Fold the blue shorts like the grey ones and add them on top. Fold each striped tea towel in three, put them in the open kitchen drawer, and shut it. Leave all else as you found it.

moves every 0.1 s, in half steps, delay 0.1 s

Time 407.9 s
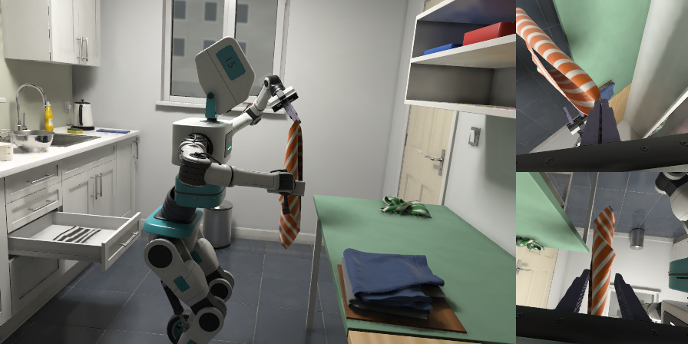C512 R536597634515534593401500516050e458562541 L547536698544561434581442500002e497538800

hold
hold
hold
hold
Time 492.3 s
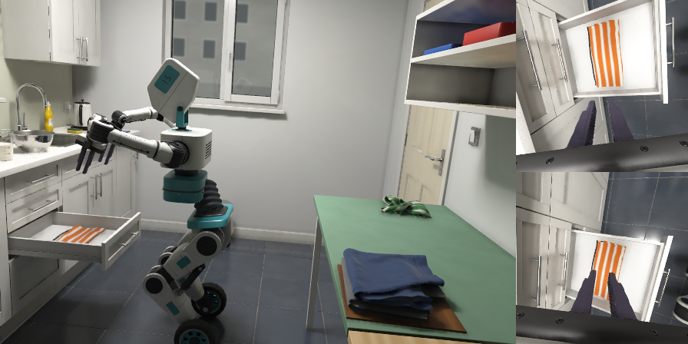C512 R298614802466594502594534493024e364546861 L293614742466594503594534493024e344554670

R500462500e498464501 L500464500e500462500
R500462500e498460501 L500462500e500460500
R500458500e499456498 L500458500e500458500
R500458500e499458498 L500458500e500458500
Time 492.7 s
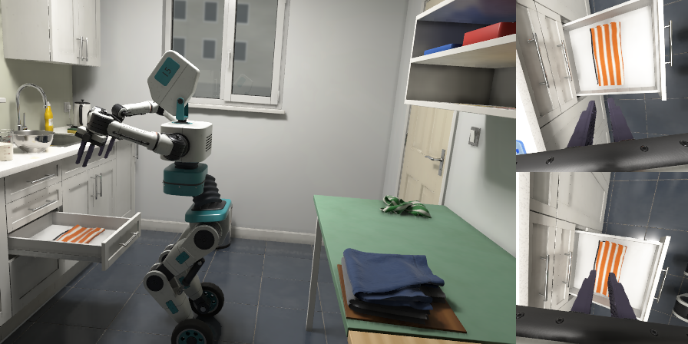C512 R298605802466594502594534493024e364537862 L293605742466594503594534493024e344545670

R500462500e498462501 L499462498e500460500
R500470500e498462501 L500470500e498462501
R500480500e498470501 L500480500e498472501
R500488500 L500488500
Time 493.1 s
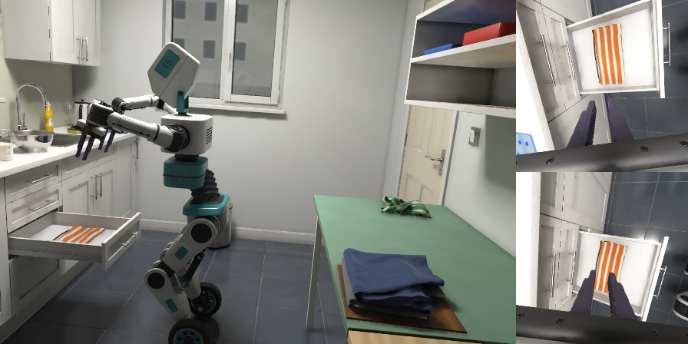C512 R298598802466594502594534493024e364529862 L293598741466594503594534493024e344538670

hold
hold
hold
hold
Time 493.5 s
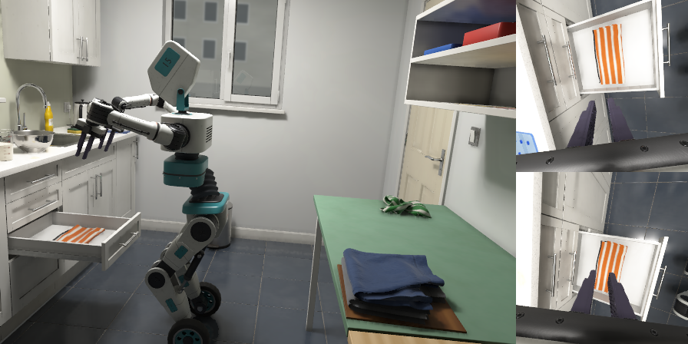C512 R298598802466594502594534493024e364529862 L293598741466594503594534493024e344537670

hold
B500500501
B499500505
B496500511
B494500519
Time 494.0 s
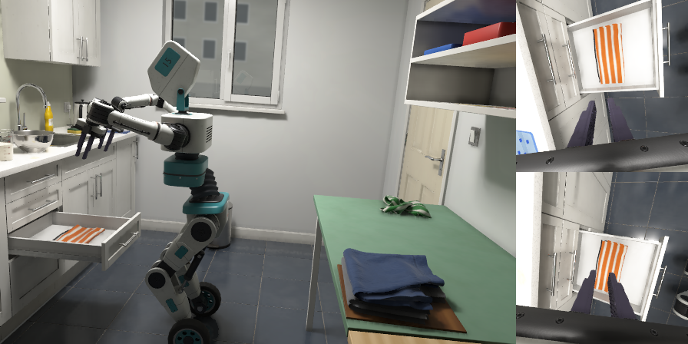C512 R298598800466594502594534495024e363529861 L294598739466594502594534494024e346537668

B492500526
R499500498 B491500532
L499500498 B489499538
B487499545
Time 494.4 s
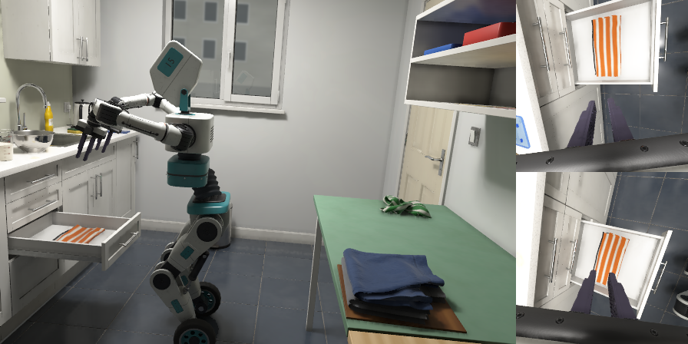C512 R298598787466594499594534504024e357529854 L300598726466594499594534503024e359537661

B485499551
B483500556
L502500499 B482499561
R501498498 B480499565
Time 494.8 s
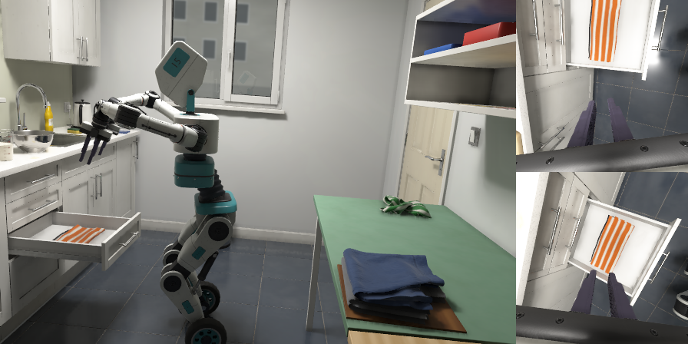C512 R302598765467594493592534519024e349529840 L315598705466594493592534519024e384537651

B479499569
B478499573
L501498498500498500500 B478498577
B477498579
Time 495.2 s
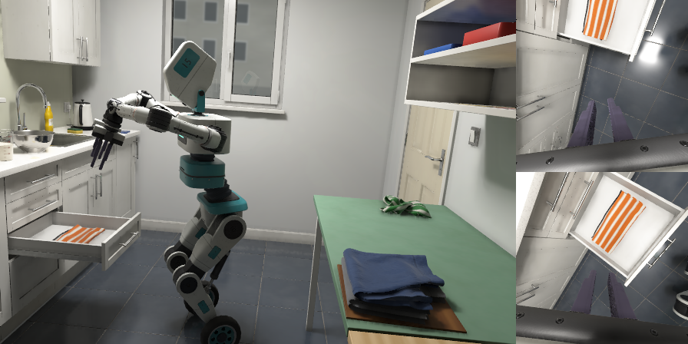C512 R314598737469594486585534539024e343529821 L339598682469594486585534539024e418537644

B476498581
R500500500 B475498583
B475498584
B475498584
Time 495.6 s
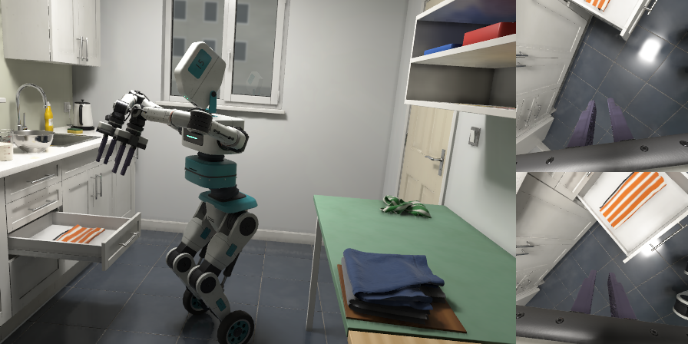C512 R333598710473594479573534559024e340529798 L371598662473594479573534559024e458537645

B475498584
B476498583
B476498582
B476498580
